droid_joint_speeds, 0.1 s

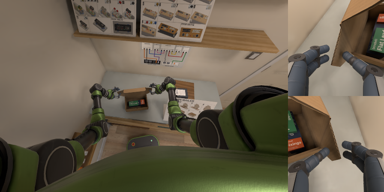R joints 11 11 77 37 -99 -8, 599 -175 198, 58 48 -65, 81 -39 44, 26, tips 0 -22 145, 12 20 147, -12 21 146. L joints 8 17 69 36 -100 -14, 618 148 198, 51 -56 -65, -85 -27 -45, 26, tips 0 22 146, 12 -22 147, -12 -21 147. Torso joints 824. Base. Camera 98 -11 1030, 46 -8 -89, -18 -98 0

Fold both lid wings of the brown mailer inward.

[0.00, 0.00, 0.00, 0.00, 0.00, 0.00, 0.86, 0.000, 0.023, 0.004, 0.000, -0.023, 0.004, 0.000, -0.025, 0.000, 0.00, 0.00, 0.00, 0.00, 0.00, 0.00, 0.86, 0.000, -0.029, 0.000, 0.000, 0.026, 0.000, 0.000, 0.026, 0.000, 0.000, 0.000, 0.000, 0.00]
